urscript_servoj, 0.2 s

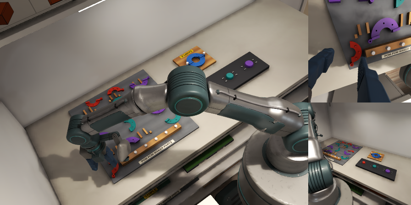R joints -52 53 68 -1 71 -94, 428 504 65, -12 -17 -98, -54 -82 21, 61. Torso joints 145. Base. Camera -142 602 1074, 54 -30 -78, -60 -79 -11
servoj([-0.9081, 0.9172, 1.1849, -0.0138, 1.2434, -1.6457])
rq_move(82)
set_torso([0.145])
set_base([0.000, 0.000, 0.0000])

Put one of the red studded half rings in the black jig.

servoj([-0.8846, 0.9130, 1.1930, 0.0752, 1.2339, -1.3153])
rq_move(73)
